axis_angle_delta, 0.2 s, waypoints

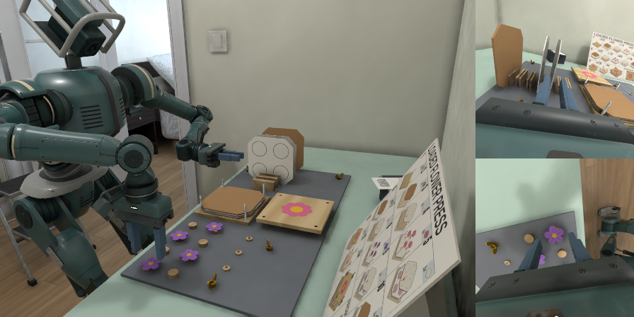R 508 -322 815, 0 -1 -100, -100 0 0, 53. L 478 187 845, 100 -1 0, -1 -100 0, 19. Base. Camera 959 -818 1232, -41 85 -33, 91 42 -4

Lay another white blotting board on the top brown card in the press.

right position: 0.0 0.0 0.0
left position: 0.4 0.0 -0.1; rotation: -0.89 0.36 0.28 0.2
base: 0.0 0.0 0.0
